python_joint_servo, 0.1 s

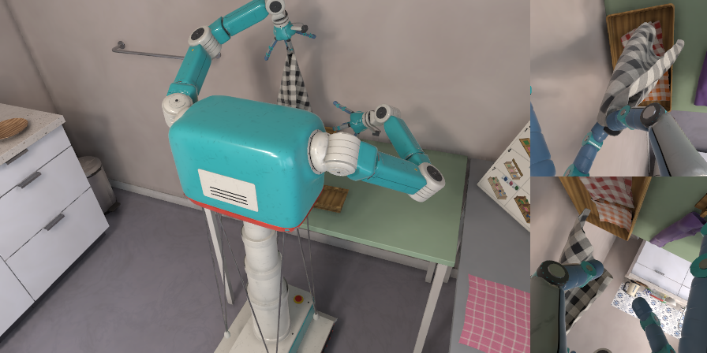R joints 33 47 -27 109 95 -59 -114, 458 -131 247, 18 85 -50, -93 32 21, 42, tips 0 -27 123, 92 0 112, 0 28 123, -92 0 112. L joints 105 40 -57 79 89 -102 104, 523 97 500, 34 -6 -94, -72 -66 -22, 0, tips 0 -5 113, 99 0 106, 0 -17 119, -96 0 108. Torso joints 521. Base. Camera -823 -566 1095, 66 41 -62, 47 -88 -9
right.servo_j([0.569, 0.825, -0.463, 1.897, 1.651, -1.038, -1.997])
right.gripper.move(0.042)
right.move_thumb(0.000, -0.027, 0.123)
right.move_index(0.092, 0.000, 0.112)
right.move_middle(0.000, 0.028, 0.123)
right.move_ring(-0.092, 0.000, 0.112)
left.servo_j([1.831, 0.697, -1.002, 1.386, 1.556, -1.779, 1.807])
left.gripper.move(0.000)
left.move_thumb(0.000, -0.005, 0.113)
left.move_index(0.099, 0.000, 0.106)
left.move_middle(0.000, -0.017, 0.119)
left.move_ring(-0.096, 0.000, 0.108)
torso.move(0.521)
base.move(0.000, 0.000, 0.000)

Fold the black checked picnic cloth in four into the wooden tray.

right.servo_j([0.534, 0.805, -0.450, 1.900, 1.656, -1.008, -2.075])
right.move_thumb(0.000, -0.027, 0.124)
right.move_index(0.096, 0.000, 0.108)
right.move_middle(0.000, 0.028, 0.124)
right.move_ring(-0.096, 0.000, 0.108)
left.servo_j([1.832, 0.694, -0.999, 1.388, 1.555, -1.785, 1.922])
left.move_thumb(0.000, -0.008, 0.111)
left.move_index(0.098, 0.000, 0.107)
left.move_middle(0.000, -0.007, 0.114)
base.move(0.000, 0.000, -0.001)
